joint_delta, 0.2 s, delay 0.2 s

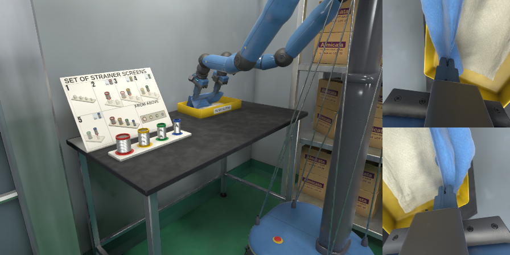R joints -15 31 64 -8 -74 -69, 684 -83 899, 39 -3 -92, 92 -8 39, 2. L joints -14 33 60 -4 -70 -81, 700 78 899, 39 -3 -92, -92 9 -39, 2. Torso joints 743. Base. Camera -396 1172 1223, 68 -65 -32, -70 -72 -2

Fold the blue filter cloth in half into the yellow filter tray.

R486438538511477515498 L496431553508469503502 B500500500
